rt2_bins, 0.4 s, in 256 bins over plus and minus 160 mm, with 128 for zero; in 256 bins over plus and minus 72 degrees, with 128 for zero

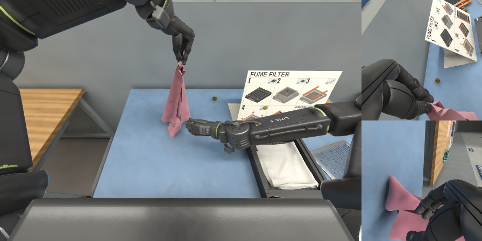R 416 -66 127, 76 10 -65, -13 99 0, 26, tips 12 20 104, 17 58 105, 3 59 105, -10 59 103, -23 61 92. L 483 -6 386, 0 0 -100, -57 82 0, 0, tips 9 -33 105, 19 -39 105, 4 -42 107, -10 -38 102, -23 -40 92. Base. Head 0 55. Camera 126 -1 582, 57 0 -82, 0 -100 0

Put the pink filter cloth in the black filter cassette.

0 141 157 107 129 121 107 157 128 126 128 128 130 128 128 129 128 128 130 128 128 130 127 128 128 128 128 128 128 255 128 128 128 128 128 128 128 128 128 128 128 128 128 128 128 128 128 128 128 128
